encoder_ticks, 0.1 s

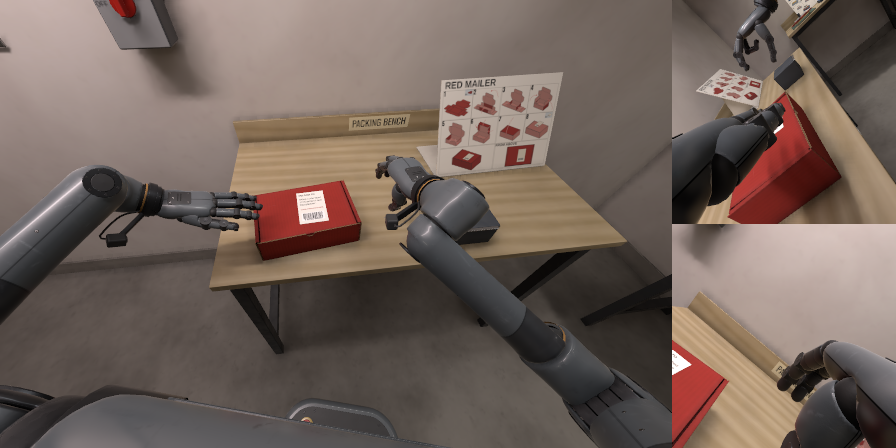R joints 22 34 -38 125 4 -60 41, 580 -47 182, 44 17 -88, 82 33 47, 64, tips 16 6 124, 27 87 125, 6 88 125, -13 41 67. L joints -14 65 15 120 103 -65 -53, 457 331 116, 17 -15 -97, -41 89 -21, 28, tips 58 -103 74, 33 -143 96, 6 -153 101, -22 -144 97. Torso joints 632. Base. Head 8 50. Camera 127 11 583, 64 9 -77, 14 -99 0
2295,2440,1619,3465,2096,1360,2513,64,16,6,124,27,87,125,6,88,125,-13,41,67,1884,2787,2221,3417,3223,1305,1448,28,58,-103,74,33,-143,96,6,-153,101,-22,-144,97,632,0,0,2048,2139,2616

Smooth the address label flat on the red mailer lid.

2295,2439,1619,3464,2095,1359,2513,65,16,6,124,27,87,125,6,88,125,-13,41,67,1843,2782,2300,3381,3271,1243,1398,28,58,-103,74,33,-143,96,6,-152,101,-22,-144,98,632,0,0,2048,2139,2616
